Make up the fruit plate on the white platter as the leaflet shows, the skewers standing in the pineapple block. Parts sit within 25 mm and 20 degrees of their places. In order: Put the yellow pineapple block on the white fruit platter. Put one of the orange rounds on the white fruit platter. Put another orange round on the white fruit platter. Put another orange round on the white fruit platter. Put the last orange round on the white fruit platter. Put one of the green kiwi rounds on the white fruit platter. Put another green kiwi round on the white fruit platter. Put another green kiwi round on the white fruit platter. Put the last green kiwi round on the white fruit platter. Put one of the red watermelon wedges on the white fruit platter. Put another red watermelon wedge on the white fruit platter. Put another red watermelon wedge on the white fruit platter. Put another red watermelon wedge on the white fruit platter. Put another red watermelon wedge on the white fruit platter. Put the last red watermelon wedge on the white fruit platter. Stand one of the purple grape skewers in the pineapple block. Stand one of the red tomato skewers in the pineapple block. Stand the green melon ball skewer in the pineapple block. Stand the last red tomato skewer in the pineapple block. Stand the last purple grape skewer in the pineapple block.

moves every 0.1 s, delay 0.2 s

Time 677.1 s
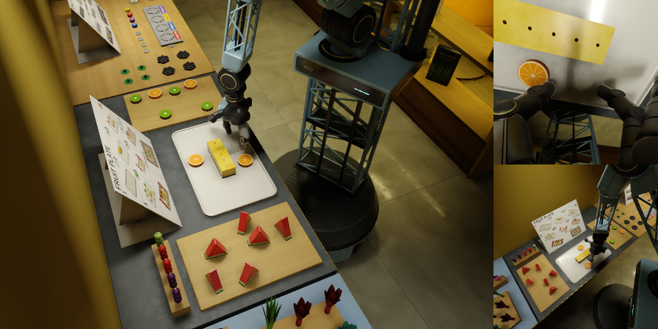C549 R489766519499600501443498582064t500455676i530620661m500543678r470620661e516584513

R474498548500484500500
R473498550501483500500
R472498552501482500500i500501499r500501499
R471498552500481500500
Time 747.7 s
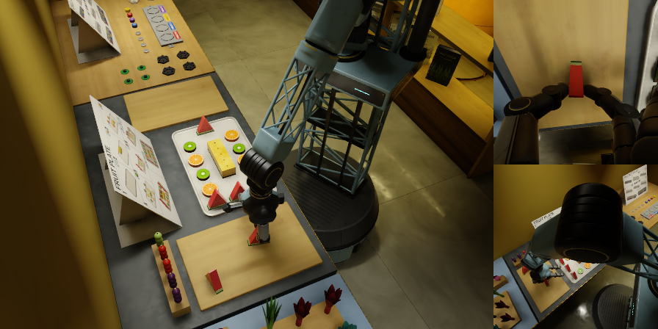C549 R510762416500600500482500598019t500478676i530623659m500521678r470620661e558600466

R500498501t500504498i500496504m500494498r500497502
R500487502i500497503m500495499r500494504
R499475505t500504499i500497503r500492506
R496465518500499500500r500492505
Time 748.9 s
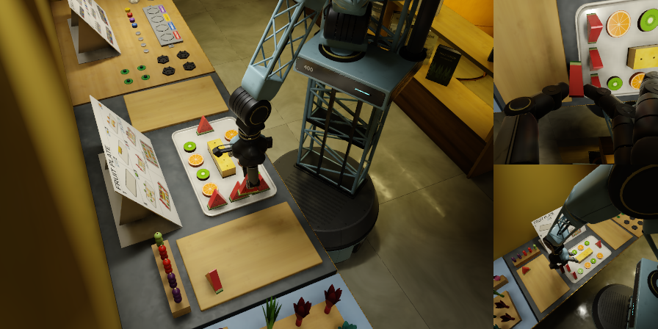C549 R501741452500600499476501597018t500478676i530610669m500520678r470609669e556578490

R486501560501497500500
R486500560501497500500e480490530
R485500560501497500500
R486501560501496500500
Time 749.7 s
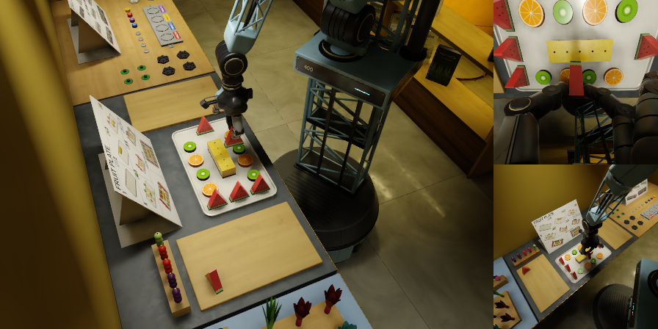C549 R489742504500600500467500594018t500479676i530609669m500520678r470609669e539569517

R487509557501498500500e482506508
R486517556501498500500e473512504
R487525553501498500500e464518503
R490532541e458523502
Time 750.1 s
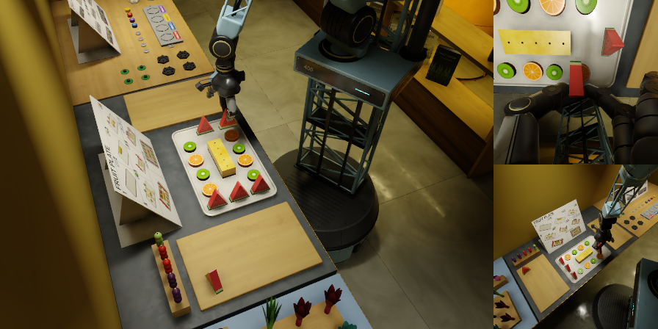C549 R483745529500600499463501593018t500479676i530609669m500520678r470609669e532569526

R494536527e457526503
R497531514e466522505
R499521505e478514507
R500510501500499501500e490506506
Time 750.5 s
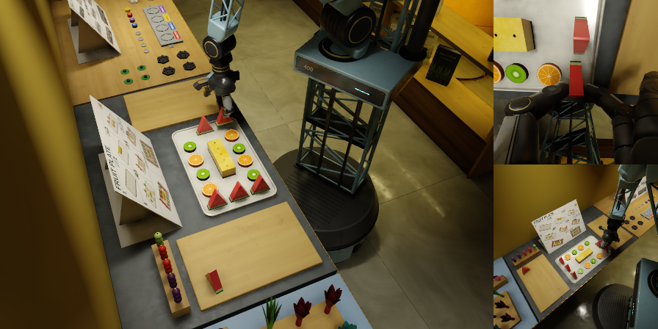C549 R480759545501600500462500592018t500479676i530609669m500520678r470609669e514579528

Re497501503
hold
hold
R500500499t500503499i500505496r500499500
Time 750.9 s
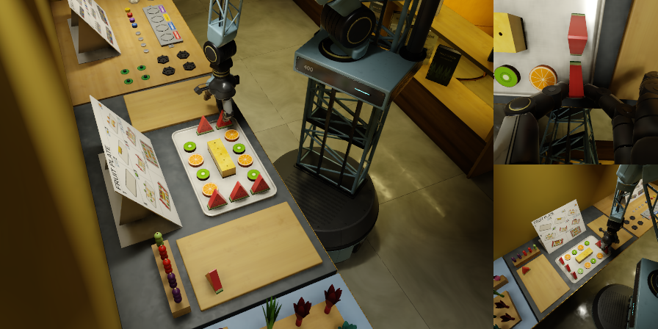C549 R479763545500600500461500592018t500479676i530609669m500520678r470609669e508583530

R500499499t500501500i500502499m500498500
Rt500499500i500501500m500501500r500501500
Rr500501500
R500499500t500499500m500501500
R500495500t500499500m500501500
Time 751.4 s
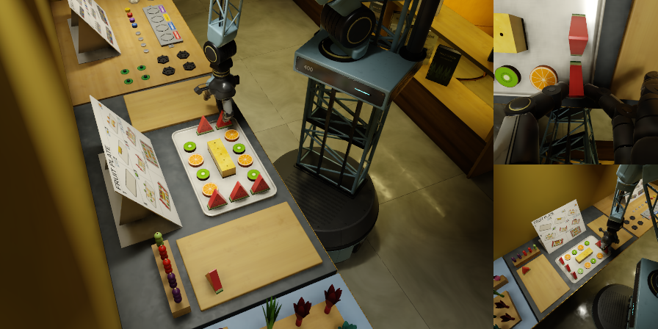C549 R479763545500600500461500592019t500478676i530610669m500521678r470608669e508583530

R500485500t500497500m500502500
R501474498500499500500t500494500i500504497m500505500r500504497
R501465485500492500500i500508494r500509493e539478490
R500463472500484500500i500506495r500512491e542476495
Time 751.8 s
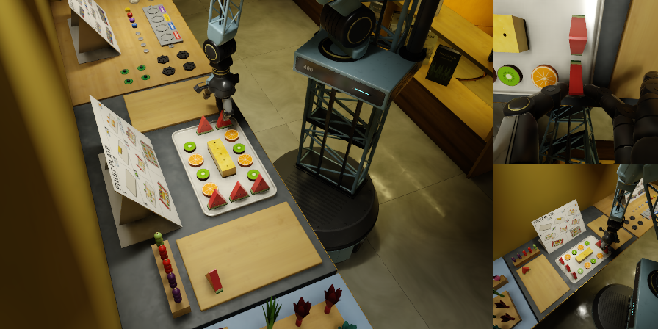C549 R479760545500600500461500592022t500477676i530609670m500522678r470609669e511581528

R500472464501478500500i500512490r500511492e534483493
R500483459501474499500r500508494
R499492459500472499500i500511491
R499495461500472500500i500507494r500502498
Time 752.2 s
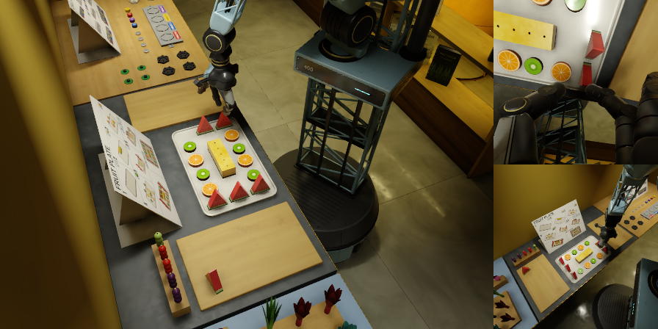C549 R480746535499600500443500582032t500471676i530612667m500526678r470620661e528572525

R500497464500472500500i500504496
R500498465500472500500i500505496
R500500467499472500500r500502498
R499500468499472500500i500505496r500503497
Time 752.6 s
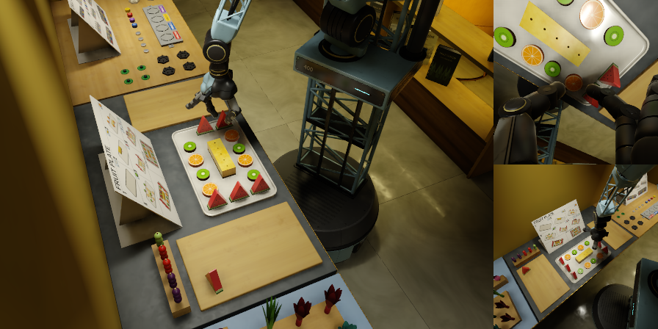C549 R479743518500600500414499551032t500471676i530617663m500527678r470623658e532571520

R500500469500472500500i500505496
R500500469500472500500i500504497
R500501470499473499500
R499501471499473499500
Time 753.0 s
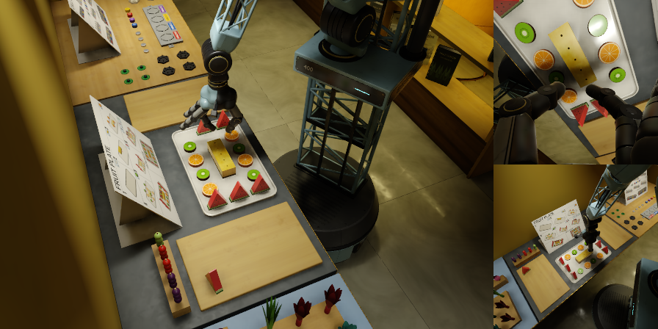C549 R479743504499600501401499510032t500471676i530622660m500527678r470622659e533572517

R500501472500472500500
R500501471500472500500
R500501472499472500500
R499501473499473500500
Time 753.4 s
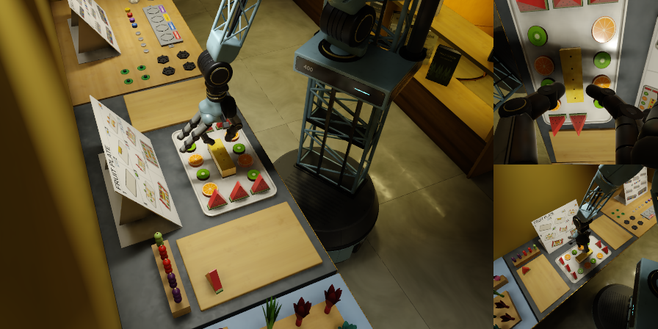C549 R479743491500600501405500468032t500471676i530624657m500527678r470622659e531574515

R500500473499473500500
R501500472500472500500
R500501473500472500500
R500501473500473500500
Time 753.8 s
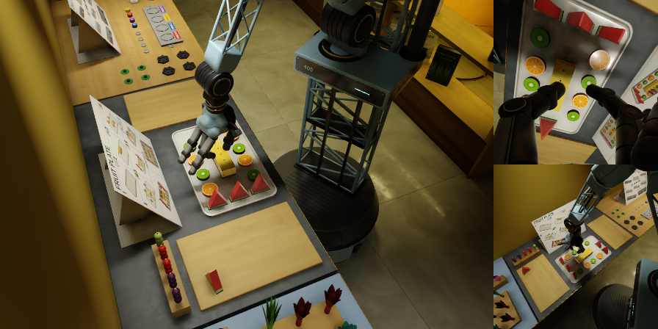C549 R479744478500600500427500432032t500471676i530625657m500527678r470622659e529576513

R499501473499473500500
R499500473499472500500
R500500474500472500500e495507493
R500501473500473500500e496508491
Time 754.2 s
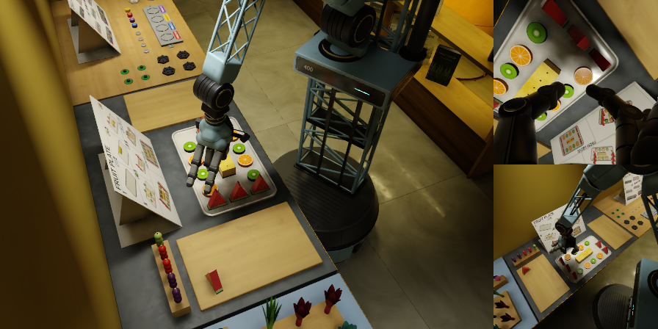C549 R479744466500600500462500408032t500471676i530625657m500527678r470622659e525579511

R501501472499473500500e493508493
R500501473499473500500
R499501473500472500500
R500501473500472500500
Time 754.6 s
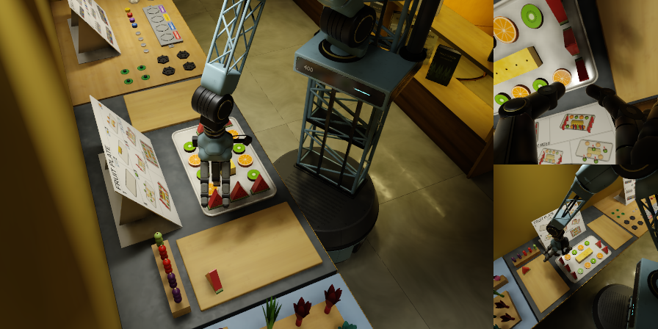C549 R479744455500600500504500400032t500471676i530625657m500527678r470622659e523582507

R500501473499473500500
R499500473499473500500
R499500471500472500500
R500501471500472500500
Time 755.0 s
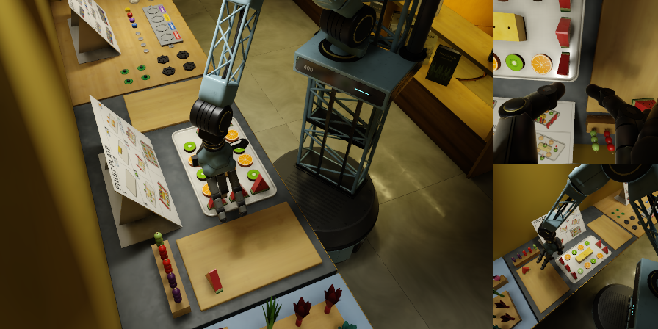C549 R479745443500600500545500411032t500471676i530625657m500527678r470622659e518587505

R500501471499473500500
R500501471499473500500
R500501470500472500500
R500501469500472500500
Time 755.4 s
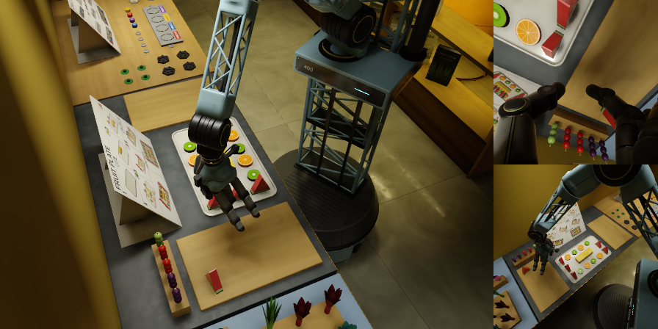C549 R478745430500600500578500437032t500471676i530625657m500527678r470622659e513592502

R500502468499473500500
R500501470499475500500
R500501481499484500500
hold
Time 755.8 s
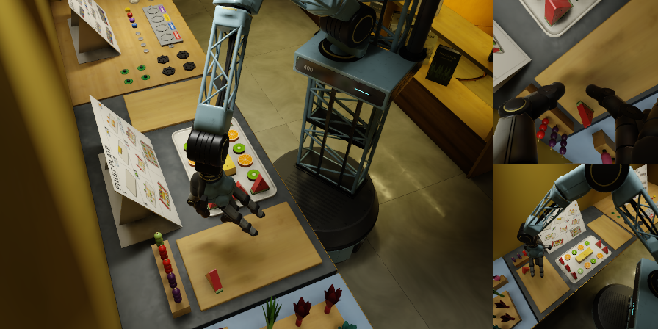C549 R478745417500600500597500475032t500471676i530625657m500527678r470622659e507600498

hold
hold
R500501485500488500500
R500502470500476500500
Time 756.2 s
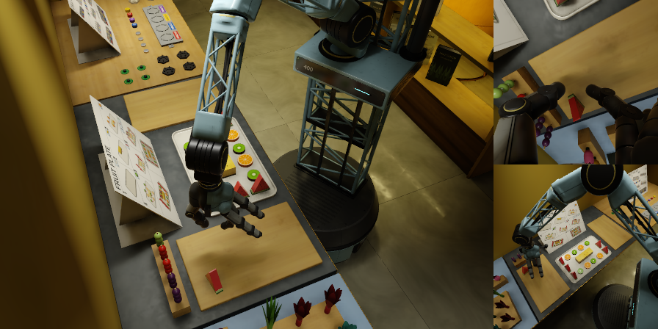C549 R478746412500600500599500489032t500471676i530625657m500527678r470622659e506603497

R500504462500473500500
R500504461500473501500
R500505460500473501500
R500507461500475500500
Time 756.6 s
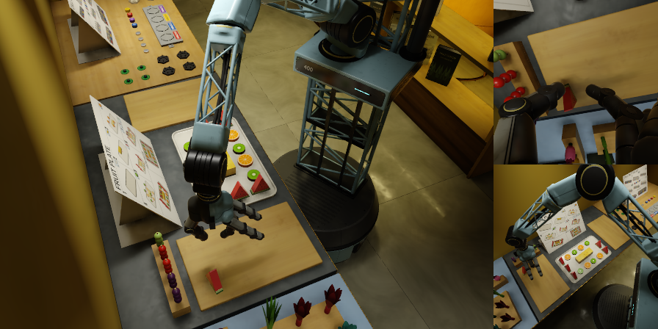C549 R478746401501600500599499517032t500471676i530625657m500527678r470622659e503611492

R500510469499482500500
R500511479499489501500
R500507491499495501500
R501502497
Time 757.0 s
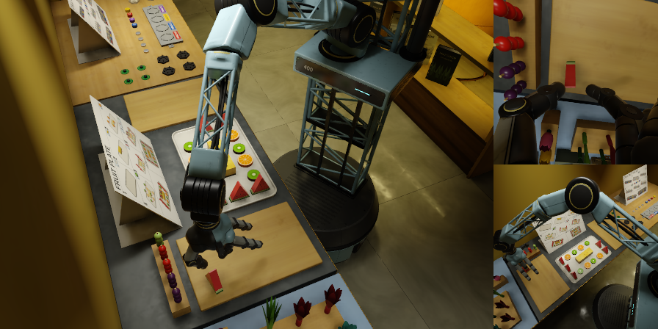C549 R478749385500600501586499551032t500471676i530625657m500527678r470622659e501624483

R500499500499500500500
hold
hold
R500512501t500502500m500498500r500503497
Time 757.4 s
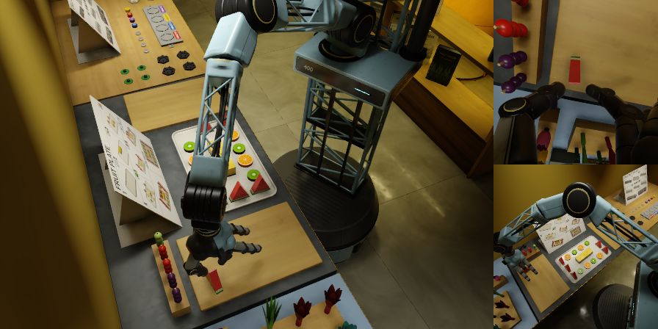C549 R478751383500600500584500555032t500471676i530625657m500527678r470622659e501627481

R499523501t500505500m500494500
R499526500
R499519499t500505500m500494500r500503497
R499510500t500505500m500494500
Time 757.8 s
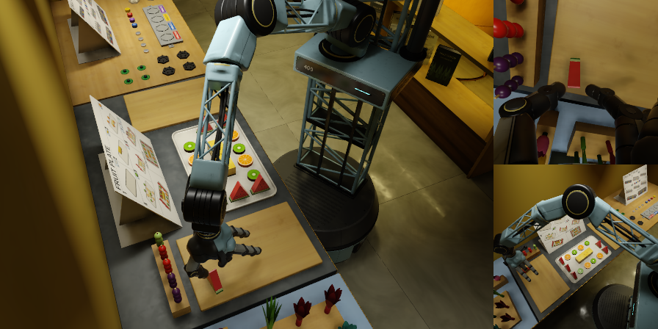C549 R478756383500600500584500555029t500473676i530625657m500525678r470622660e500630480

R499503500t500505500m500494500
Rt500501500m500499500
Rt500503499i500497502m500494498r500502498
Ri500493506m500494497r500499501
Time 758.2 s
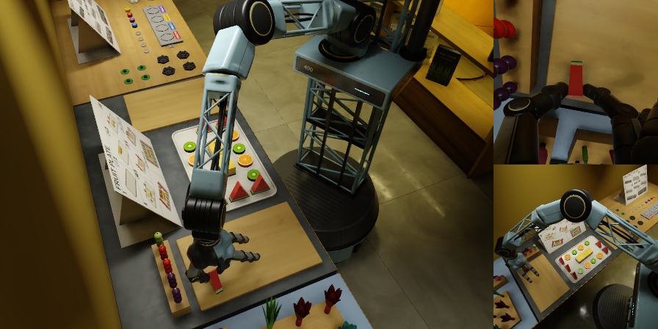C549 R477762382500600500584500555019t500477676i530625657m500520679r470621660e500633479

R500498501t500505498i500493506m500492497r500497502
R499490507500502500500i500494505r500497502
R497482515500504500500i500492506m500493498r500497502
R492483532500507500500i500492506r500494504
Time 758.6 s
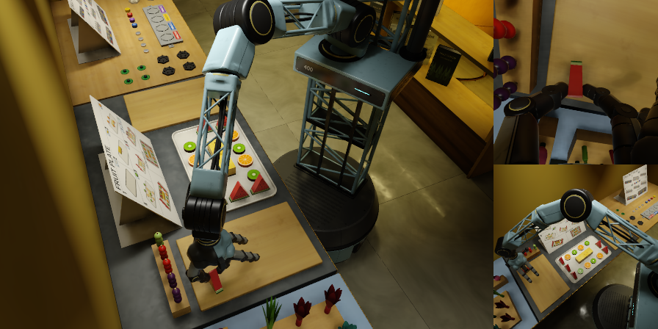C549 R477761383500600500584500555018t500477676i530620661m500519678r470619662e500633479

R489488547500512500500t500504499i500492505r500493505
R487493556500516500500
R487495559501517499500r500495503
R486497559501519499500
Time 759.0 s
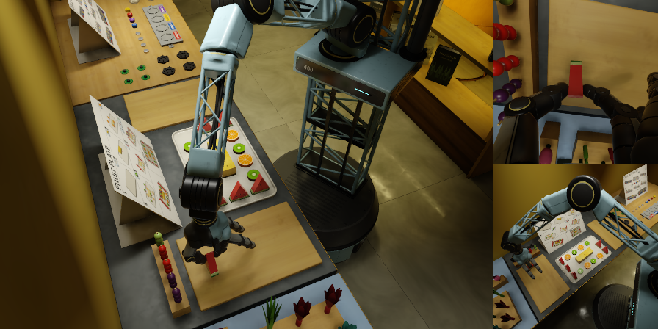C549 R474755395499600499589501545018t500478676i530611668m500519679r470613666e498621488

R486497559501520499500
R487496559500521499500
R486496559500522500500
R486497559501523500500
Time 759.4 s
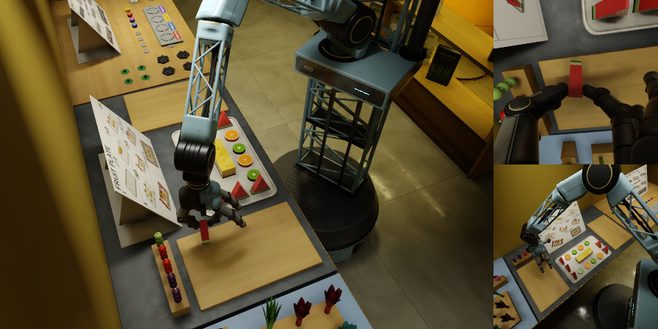C549 R469754421500600500598500518018t500478676i530608669m500519679r470608669e497608503

R486497559501523499500
R487497558501524499500
R486497559501524499500
R487496559501523500500
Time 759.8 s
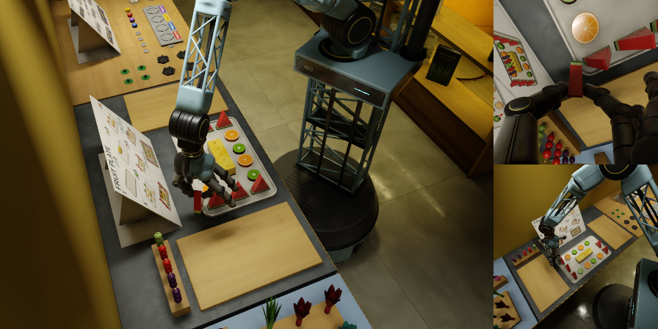C549 R463752447499600499599500483018t500478676i530608669m500519679r470608669e499597516

R486496559500523500500
R486497559500523500500
R486497559501523499500
R487497558501522499500
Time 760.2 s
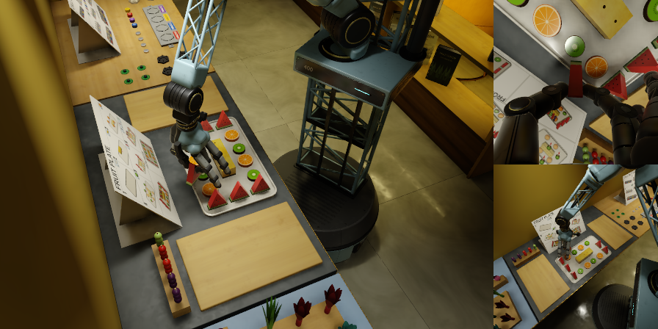C549 R457751473499600499586500449018t500478676i530608669m500519679r470608669e501590528

R487497559501521500500
R486497558501519500500
R487497558501518500500
R487502558501516500500
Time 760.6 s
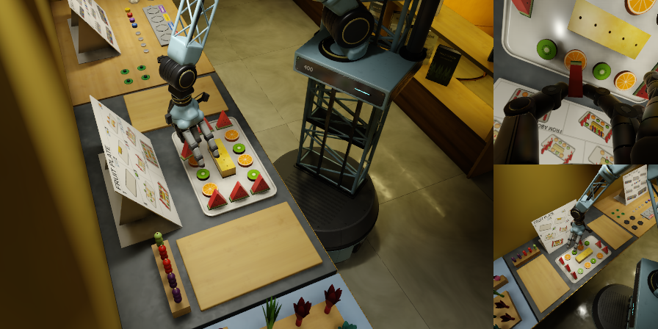C549 R451750499500600500564500423018t500478676i530608669m500519679r470608669e502585539

R488509554500514500500
R491522539500510500500
R494532523501506500500
R497529509
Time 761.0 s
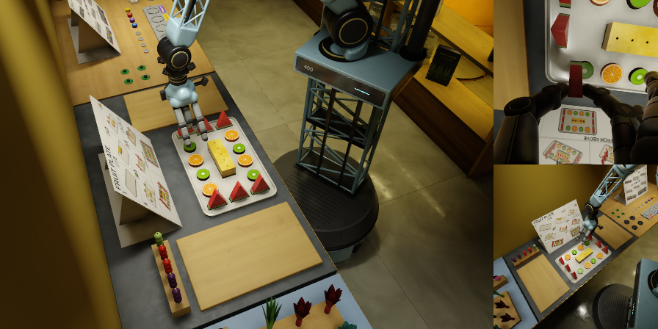C549 R446751523500600500543500410018t500478676i530608669m500519679r470608669e501584551

R500519503
R501508500
hold
hold
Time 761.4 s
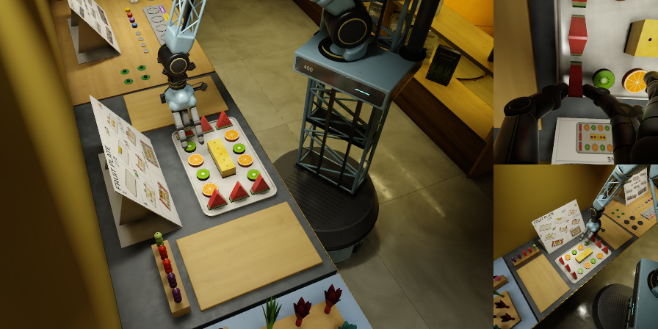C549 R444763530500600500538500408018t500478676i530608669m500519679r470608669e493591551

hold
R500499501499500500500t500503499m500495498
Rt500501500m500498500
R500499500t500499500m500501500
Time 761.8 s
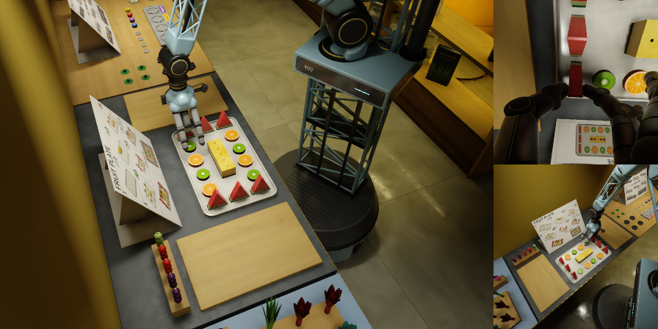C549 R444763530500600501539501408018t500478676i530608669m500519679r470608669e493591551

hold
R500498499t500499500m500501500
R500495500t500499500
R501485500t500496500m500503500
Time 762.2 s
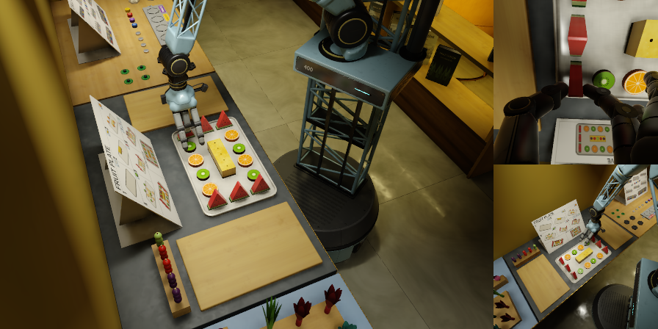C549 R444763530500600500539500408020t500476676i530608669m500520679r470608669e493591552

R501475497t500494499i500505497m500507499r500505497
R505469483500504500500i500510493r500511493
R508469465500508500500i500512492r500513491
R511477450501510500500t500499500i500510492m500502500r500510492
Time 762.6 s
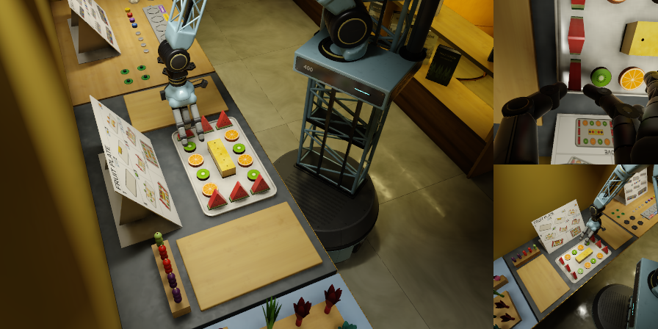C549 R444757529500600500539500408026t500474676i530609669m500523679r470609669e497587553

R513486444501513499500i500508494r500506495
R513492442500515499500r500505496
R513494441500516500500
R514495440500517500500
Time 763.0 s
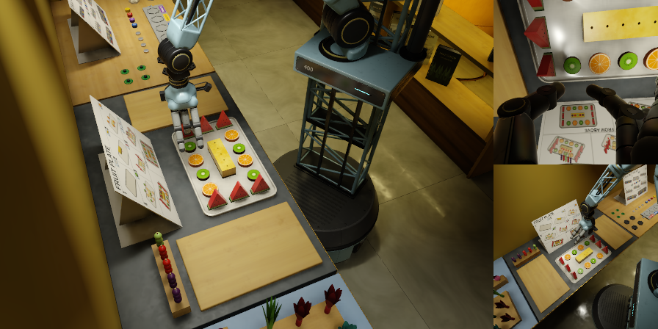C549 R449746510500600500524500403033t500470676i530621660m500527678r470620661e506582541

R514497440500518500500
R513497441500519500500
R514497440500519500500i500500499
R514497440499519500500
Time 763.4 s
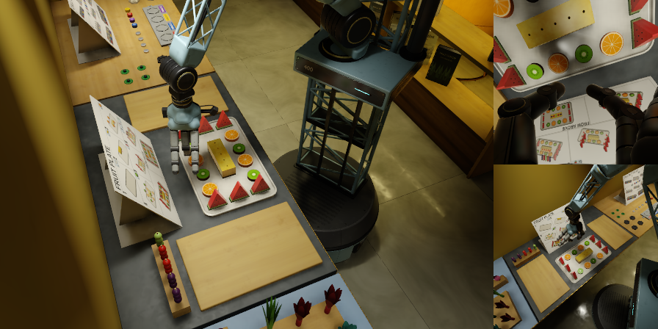C549 R454744484500600500498500400033t500471676i530624657m500527678r470623659e511583524

R513497440499520500500i500501499
R512497441500521500500i500505496
R511497440500520501500i500505496
R509498439500520501500i500503497
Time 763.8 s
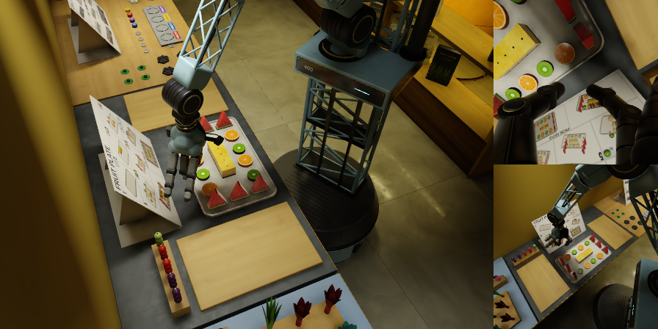C549 R460743458500600500468500405033t500471676i530621661m500527678r470623659e517586507

R507497440499520500500
R504497440499519500500
R501497439500519501500i500503497
R497498439500518501500
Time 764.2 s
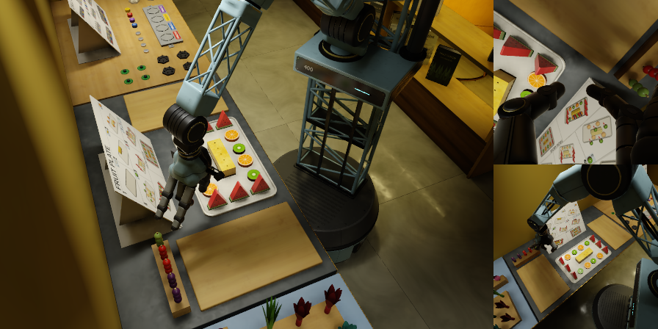C549 R464742431500600500440501420033t500471676i530623658m500527678r470623659e523593490

R492498440499517500500
R484498443499516500500
R479499446499515501500
R479502452499512501500
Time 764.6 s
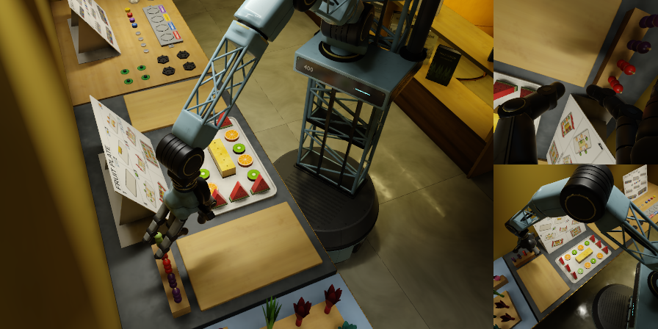C549 R463740405500600501420501440033t500471676i530622659m500527678r470623659e526606475

R480504458499510501500
R482507467499508501500
R487511476499505500500
R492511487
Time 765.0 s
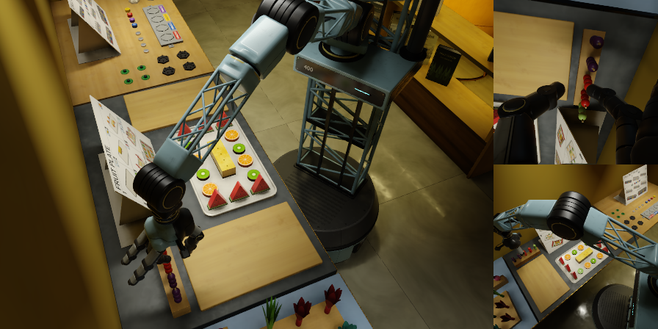C549 R454741383500600501410501457033t500471676i530623659m500527678r470623659e523627464

R496506495
R500501499499500501500
hold
hold
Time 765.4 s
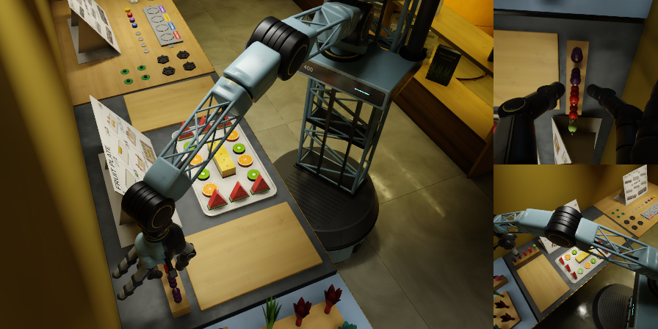C549 R450745376501600501408501461033t500471676i530623659m500527678r470623659e519639461

R500509500t500503500i500502498m500497500
R501518500t500505500m500495500
R501521500m500495500
R501516501t500505500m500495500
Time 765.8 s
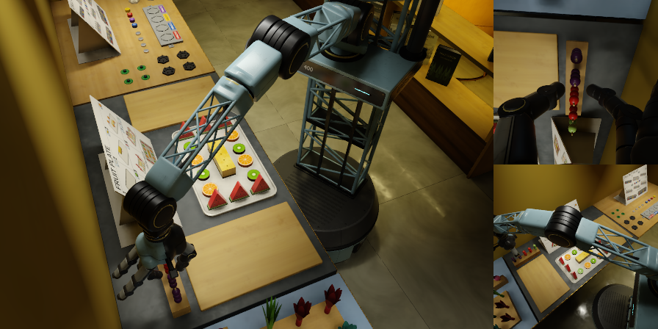C549 R450746376500600500408500461033t500471676i530623659m500527678r470623659e520638460

R500508501t500505500m500495500
R500502500m500495500
Rt500505500m500495500
Rt500501500m500498500
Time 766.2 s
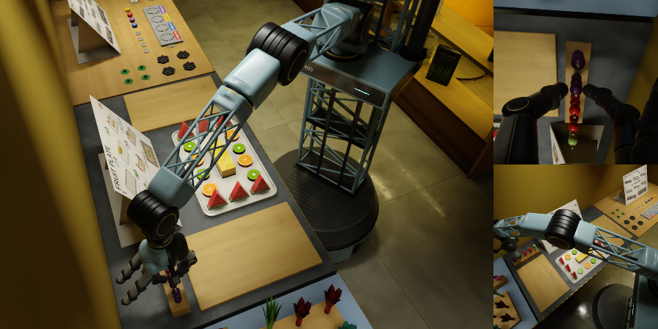C549 R451753376500600500408500461021t500477676i530622660m500521678r470623659e519642460

Rt500502499i500502498m500496498r500501499
Rt500503498i500498501m500494497r500497502
Rt500504499i500496503m500493498r500495504
R500498500i500496503r500495504
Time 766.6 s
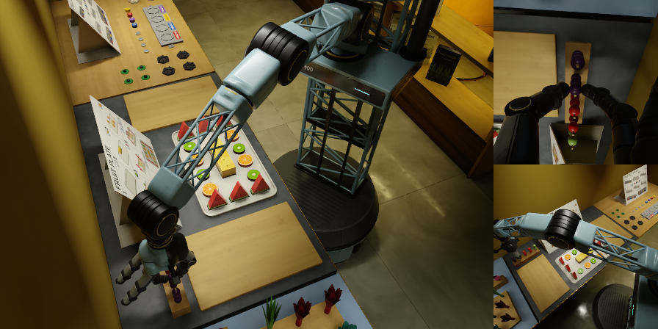C549 R451753376500600500408500461016t500478676i530621660m500518678r470622659e519642460

R500491500t500504499i500499501r500498502
R500481500i500501499
R500473500i500502499r500501499
R501470501
